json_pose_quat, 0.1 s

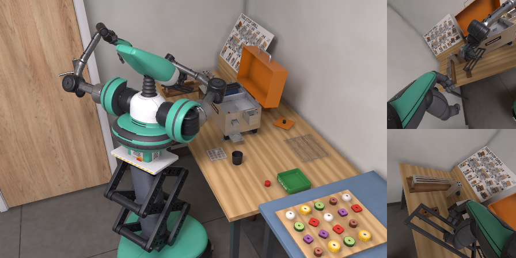R 483 160 223, 0 0 -100, 100 5 0, 26, tips 14 22 124, 23 63 126, 6 63 125, -10 42 56, -22 42 51. L 306 369 401, 0 -1 -100, -94 34 0, 35, tips 15 -22 124, 24 -72 126, 6 -72 125, -10 -41 66, -22 -39 60. Base. Camera -1015 -1035 1265, 66 48 -58, 57 -82 -4
{"right": {"position": [0.483, 0.160, 0.223], "rotation": [0.002, -0.691, -0.723, 0.000], "gripper": 0.026, "thumb": [0.014, 0.022, 0.124], "index": [0.023, 0.063, 0.126], "middle": [0.006, 0.063, 0.125], "ring": [-0.010, 0.042, 0.056], "little": [-0.022, 0.042, 0.051]}, "left": {"position": [0.306, 0.369, 0.401], "rotation": [0.003, 0.576, -0.818, 0.002], "gripper": 0.035, "thumb": [0.015, -0.022, 0.124], "index": [0.024, -0.072, 0.126], "middle": [0.006, -0.072, 0.125], "ring": [-0.010, -0.041, 0.066], "little": [-0.022, -0.039, 0.060]}, "base": [0.000, 0.000, 0.000]}

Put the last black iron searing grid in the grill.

{"right": {"position": [0.492, 0.143, 0.237], "rotation": [0.002, -0.675, -0.738, -0.003], "gripper": 0.011, "thumb": [0.017, 0.051, 0.115], "index": [0.021, 0.048, 0.120], "middle": [0.006, 0.049, 0.119], "ring": [-0.011, 0.042, 0.057], "little": [-0.021, 0.041, 0.051]}, "left": {"position": [0.305, 0.367, 0.402], "rotation": [0.002, 0.576, -0.818, 0.001], "thumb": [0.015, -0.021, 0.124], "little": [-0.021, -0.039, 0.060]}}
